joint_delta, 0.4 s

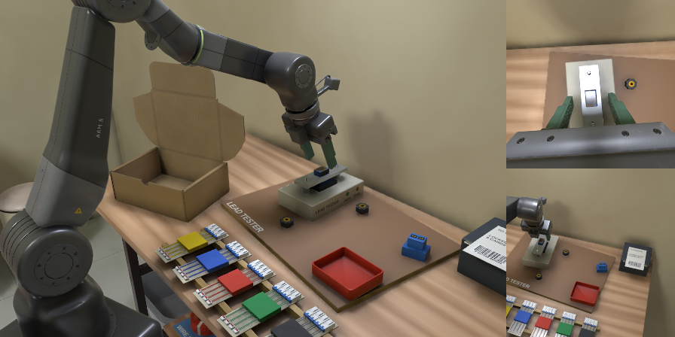R joints 18 32 81 0 45 0, 592 -243 121, 35 -12 -93, -31 -95 0, 57. Torso joints 343. Camera -302 -663 573, 75 50 -43, 54 -84 -5

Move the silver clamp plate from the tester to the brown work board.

R500504506501491500500
